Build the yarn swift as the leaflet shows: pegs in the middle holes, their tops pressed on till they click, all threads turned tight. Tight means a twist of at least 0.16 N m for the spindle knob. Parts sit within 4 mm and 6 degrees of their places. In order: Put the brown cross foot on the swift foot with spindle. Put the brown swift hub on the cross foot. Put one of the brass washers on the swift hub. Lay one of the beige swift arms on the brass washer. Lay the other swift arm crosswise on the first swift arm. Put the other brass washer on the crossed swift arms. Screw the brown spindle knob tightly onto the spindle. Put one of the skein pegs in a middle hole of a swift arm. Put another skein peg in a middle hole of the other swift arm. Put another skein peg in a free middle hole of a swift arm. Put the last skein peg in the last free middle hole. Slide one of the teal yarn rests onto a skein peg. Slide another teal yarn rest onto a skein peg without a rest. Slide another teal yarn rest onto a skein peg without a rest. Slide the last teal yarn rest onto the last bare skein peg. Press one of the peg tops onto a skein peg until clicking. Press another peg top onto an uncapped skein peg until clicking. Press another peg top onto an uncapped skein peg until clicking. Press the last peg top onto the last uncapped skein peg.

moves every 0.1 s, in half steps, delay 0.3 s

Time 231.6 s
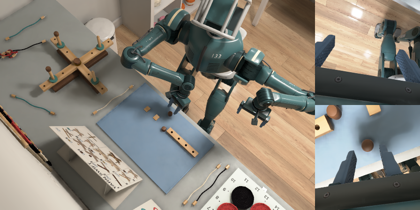C563 R530880434471593480442500582042e477810467 L618838403500600500418500557110e684815412

R486536490
R484544490
R488540491
R493524494
R498508500
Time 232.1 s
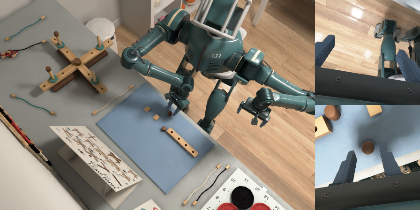C563 R529883432471593479442500582042e477812468 L618838403500600500418500557110e684815412

hold
hold
R498500500500500500473
hold
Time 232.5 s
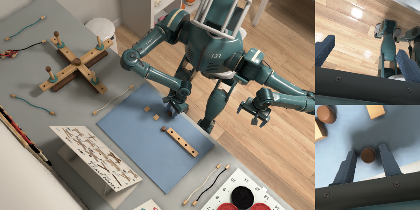C563 R527889431471593480442500582042e476815468 L618838403500600500418500557110e684815412

R500500500
hold
hold
hold
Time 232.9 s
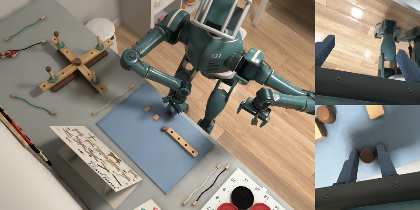C563 R527889431471593479442500582029e476815468 L618838403500600500418500557110e684815412

R498496500
R489470503
R475444510500502500500
R449438522500504500500
R424446530500506500500
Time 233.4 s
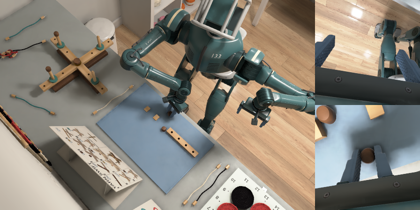C563 R527888431471593480442500582025e475813469 L618838403500600500418500557110e684815412

R411454535500506500500
R406460536502506500500
R406462536502506500500
R406464536500506502500
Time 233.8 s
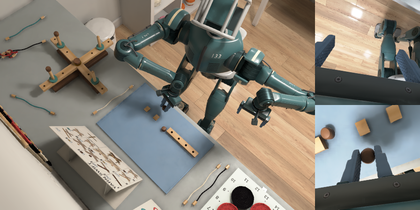C563 R517877436471593480444501583025e467807479 L618838403500600500418500557110e684815412

R406464538500506502500e469488606
R406464538502506500500e477490606
R406464536502506500500e484498603
R406464536500506502500e491506599
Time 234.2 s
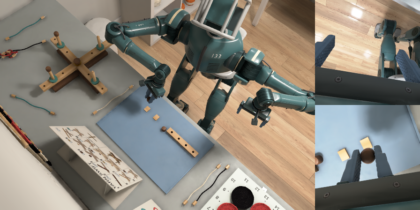C563 R496868444470593481448501585025e456804502 L618838403500600500418500557110e684815412

R404464538500508502500e497510594
R406464538e504510583
R404464538502506500500
R406464536500508500500
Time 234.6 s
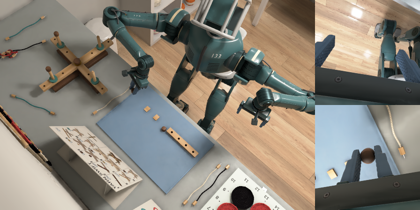C563 R476860452469593482451500587025e452803525 L618838403500600500418500557110e684815412

R406462536500508502500
R406464538501506502500
R404464538500506502500
R406464536500506500500
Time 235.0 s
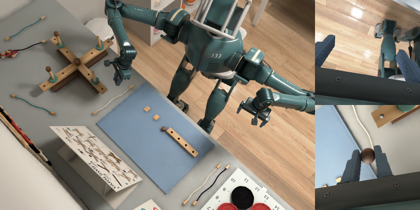C563 R455852460469594484456501590025e454806542 L618838403500600500418500557110e684815412

R419468533500506500500
R436474525
R464486513501502502500
R486496505
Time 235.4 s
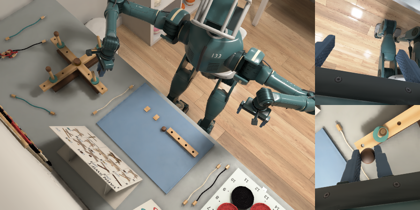C563 R435844468468593485460501591025e456808550 L618838403500600500418500557110e684815412

hold
hold
hold
hold
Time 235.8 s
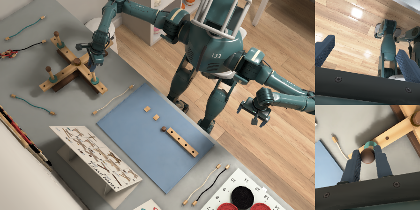C563 R426841472467593486461500592025e456809551 L618838403500600500418500557110e684815412

R502500499
hold
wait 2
R499514498
R499526498499500498500
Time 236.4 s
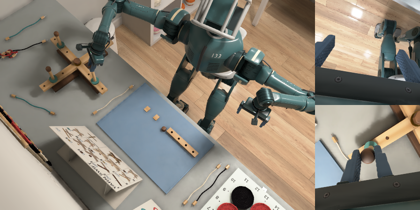C563 R426841472467593486461500592025e456809551 L618838403500600500418500557110e684815412

R498526500
R500518500
R500522500
R500532500
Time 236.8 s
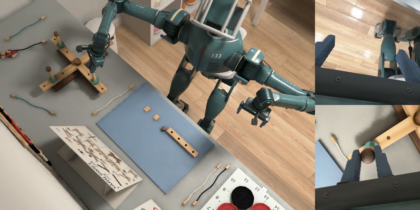C563 R426845471468594486461501592025e456810552 L618838403500600500418500557110e684815412

R500536500
R500534500
R500524502
R499520504
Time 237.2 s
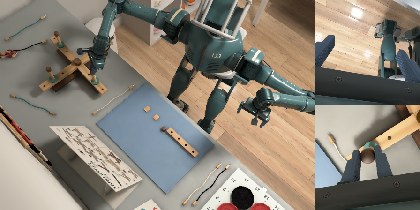C563 R426851471467593485461501592025e456811552 L618838403500600500418500557110e684815412

R497504503
R498488501e500488494
R498476500
R500468500
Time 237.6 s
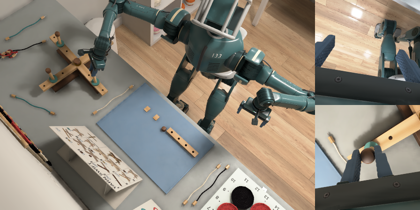C563 R426851471467593485461501592025e456811553 L619838403500600500418500557110e684815412

R500478500
hold
R501498496506500501500
R504498493509500504500
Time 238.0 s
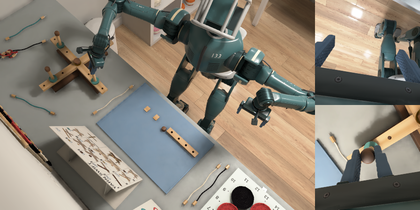C563 R426846471468594485461501592025e456809552 L618838403500600500418500557110e684815412

R504500493
hold
hold
hold
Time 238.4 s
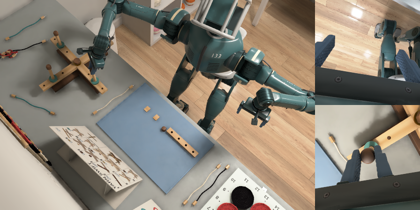C563 R426846470466593489461496592025e456808550 L618838403500600500418500557110e684815412

hold
hold
hold
hold
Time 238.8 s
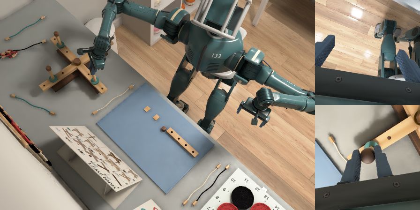C563 R426846470466593489461496592025e456808549 L618838403500600500418500557110e684815412

hold
hold
hold
hold
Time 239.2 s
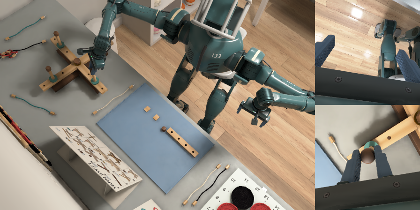C563 R426846470466593489461496592025e456808549 L618838403500600500418500557110e684815412

R497500503497500497500
R496502507493500496500
R498508508
R500514502
R502516500500498500500
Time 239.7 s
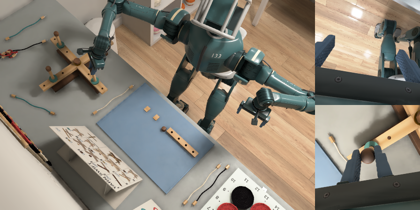C563 R426846470467594489461497592025e456808550 L618838403500600500418500557110e684815412

R501512502
R501506502
hold
hold
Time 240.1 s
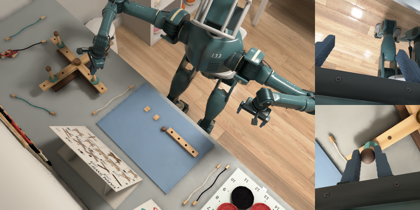C563 R426848471468594486461500592025e456810552 L618838403500600500418500557110e684815412

hold
R500502500500500500517
hold
hold
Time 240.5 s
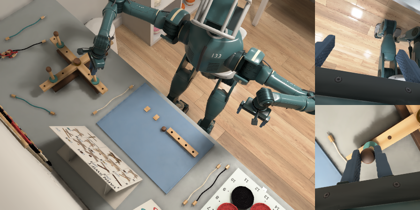C563 R426849472468594486461500592025e456810552 L618838403500600500418500557110e684815412

hold
hold
hold
R511484499
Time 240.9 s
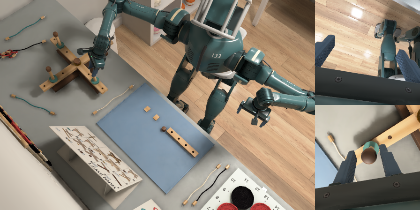C563 R426849472468594486461500592042e456810552 L618838403500600500418500557110e684815412

R530460497
R553456485500502500500
R577478466500506500500
R591504451500508500500e489474454
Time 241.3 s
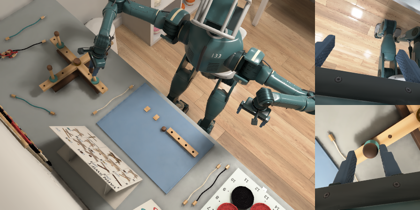C563 R428847471468594486461500592042e456810552 L618838403500600500418500557110e684815412

R590524445500508500500e488474441
R587532442500508500500e489476429
R585538441500508498500e492480419
R585540441499508498500e495484412
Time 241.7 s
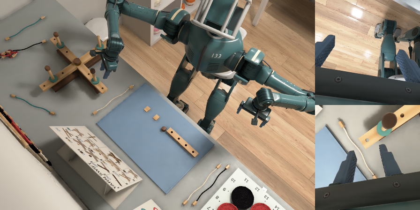C563 R444844463467593487465500594042e455806546 L618838403500600500418500557110e684815412

R587542442498508500500e499488407
R587540442498508500500e507488399
R586540439500508500500
R586538439500508500500
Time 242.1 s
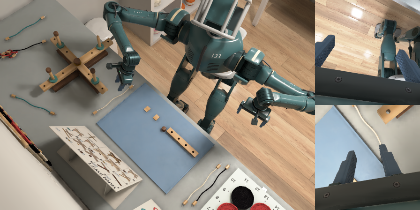C563 R463852451466593489471500596042e453801529 L618837403500600500418500557110e684815412

R585538441498508500500
R585538443498508500500
R585540443500508500500
R583540441500508500500
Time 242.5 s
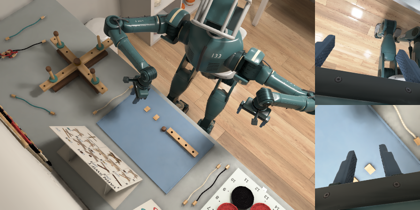C563 R482861438465593492477500597042e456800505 L618838403500600500418500557110e684815412

R585540441499508498500e560516408
R585538443499508498500
R585538441498508500500
R580538446500506500500
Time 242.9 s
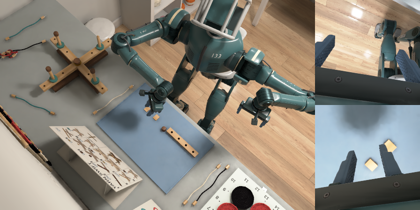C563 R500869425464593494484500599042e466803482 L618838403500600500418500557110e684815412

R570532454500506500500
R548522467
R520510485498502500500
hold
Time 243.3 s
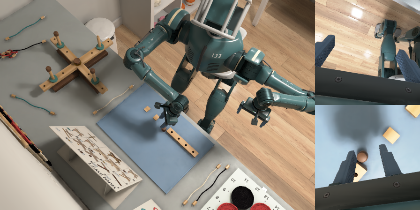C563 R520878412464593497490499600042e484809462 L618838403500600500418500557110e684815412

hold
hold
hold
hold
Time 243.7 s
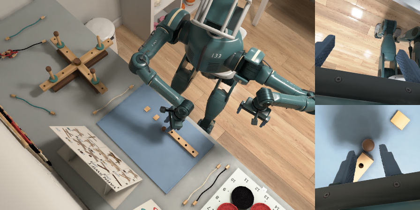C563 R522880410464593497491500600042e487811460 L618838403500600500418500557110e684815412

hold
R498498500
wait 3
R493520502
R487538503
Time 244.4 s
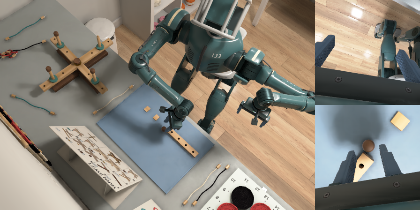C563 R522879410464593497491500600042e487810460 L618838403500600500418500557110e684815412

R485546500
R486540498
R490524499
R496508499500498500500
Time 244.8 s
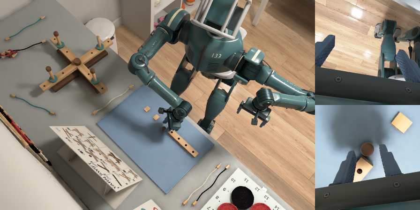C563 R520885410464593497491500600042e486812460 L618838403500600500418500557110e684815412

hold
hold
R500500500
R500500500500500500473
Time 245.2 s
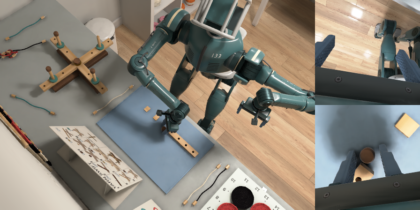C563 R519889410464593497490500600042e485815460 L618838403500600500418500557110e684815412

hold
hold
hold
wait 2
R498496501
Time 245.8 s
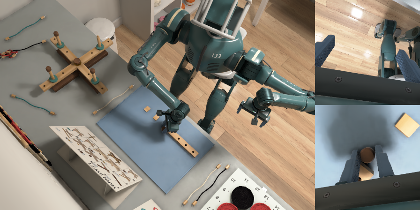C563 R519889410464593497490500600026e485815460 L618838403500600500418500557110e684815412

R491470510500502500500
R481446524500504500500
R465442549500508500500
R447452569502510500500
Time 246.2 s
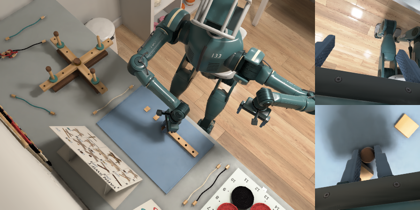C563 R518888410464593497490500600025e485815461 L618838403500600500418500557110e684815412

R439462579502512500500
R435470585500512500500
R433472586500512500500
R433472586502512500500
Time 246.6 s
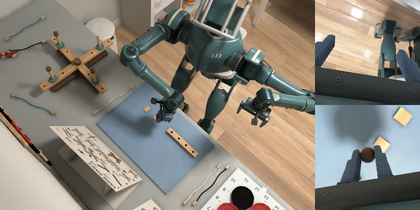C563 R510876422464593498496500600025e476808469 L618838403500600500418500557110e684815412

R435472587502512500500
R435474585502512500500
R433474586502512500500
R433472584502512500500e472490611
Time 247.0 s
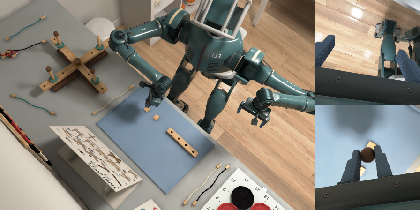C563 R496870440464593501505501600025e462804487 L618838403500600500418500557110e684815412

R435472587502512500500e478494618
R435474585502512500500
R435474587502512500500
R435472587502512500500
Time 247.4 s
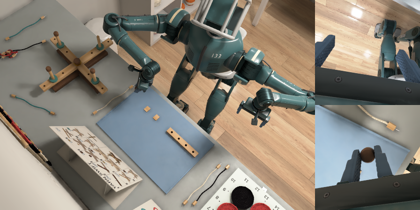C563 R481864458464593504513501599025e454802510 L618838403500600500418500557110e684815412

R435472585500512500500
R433472584500512500500
R434472582501512502500
R434472582501512502500
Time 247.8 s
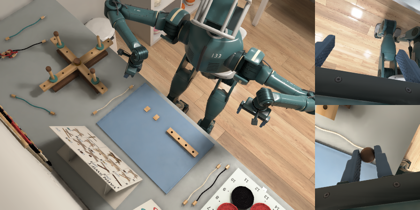C563 R468858477465593508522500598025e453805537 L618838403500600500418500557110e684815412

R435472585502512500500
R435472587502512500500
R433472586502512500500
R433472584502512500500
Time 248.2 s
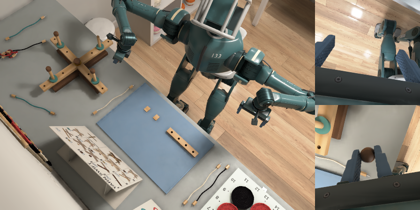C563 R454852495466593510530500595025e460813561 L618838403500600500418500557110e684815412

R434472582501512502500
R434472582501512502500e532508537
R442476574501510502500e528498530
R454480559502508500500e518496519
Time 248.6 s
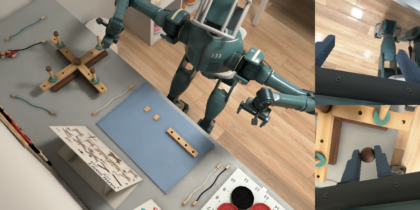C563 R439846514467594514538500592025e469821574 L618838403500600500418500557110e684815412

R473488532
hold
R500498500500500502500
hold
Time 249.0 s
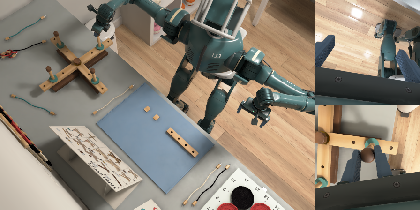C563 R428841529468593516545500590025e475822581 L618837403500600500418500557110e684815412

R500502500
R500514500
R501524502e513492514
R500524502e513490514
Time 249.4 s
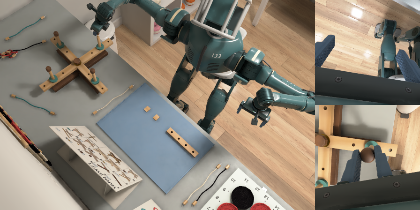C563 R428841529467593516545500589025e475822581 L618838403500600500418500557110e684815412

R500520500e508492508
R500524500e510492509
R500530500
R500534500
